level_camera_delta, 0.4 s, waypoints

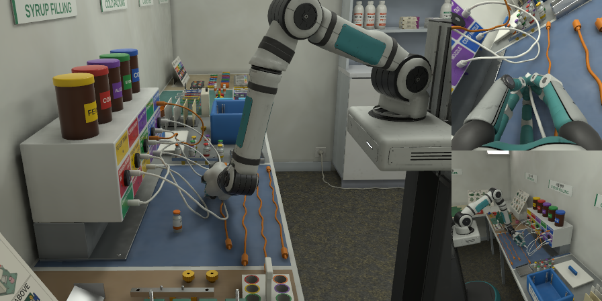R -54 528 1245, -33 38 87, 14 93 -35, 9, tips 0 -9 146, 11 -3 146, 11 11 145, -8 11 147, -8 -1 150. Base. Camera 1375, -1 33 94, 100 2 0

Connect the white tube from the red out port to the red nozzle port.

R496511503500500500549t500472500i523492500m513521501r486519499l473490496
